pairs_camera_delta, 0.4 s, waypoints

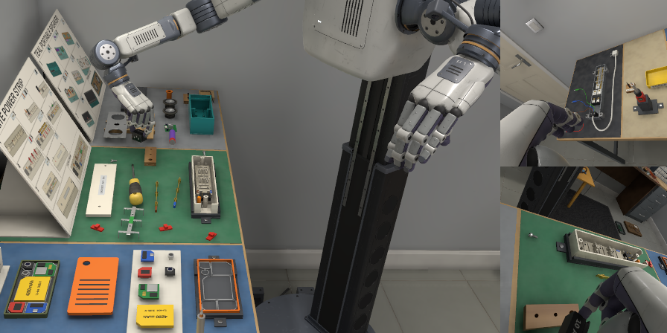R -306 -100 1667, -11 86 49, 88 31 -35, 14, tips 15 27 124, 15 68 125, 6 45 63, -10 43 56, -22 42 51. L 245 -28 872, -10 87 49, 78 -24 58, 96, tips 15 12 123, 21 -106 124, 4 -106 125, -13 -107 122, -28 -104 102. Base. Camera 846, 10 -87 -49

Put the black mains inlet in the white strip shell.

R: position x=+105 y=+77 z=-113 rotation rx=+2.0 ry=-14.6 rz=-8.2 grip=-14 thumb thumb_x=+2 thumb_y=+21 thumb_z=-7 index index_x=+3 index_y=-21 index_z=-6 middle middle_x=+0 middle_y=+0 middle_z=+0 ring ring_x=+0 ring_y=+0 ring_z=+0 little little_x=+0 little_y=+0 little_z=+0 | L: position x=+0 y=+0 z=+0 | base forward=+0 left=+0 turn_left=+0.0
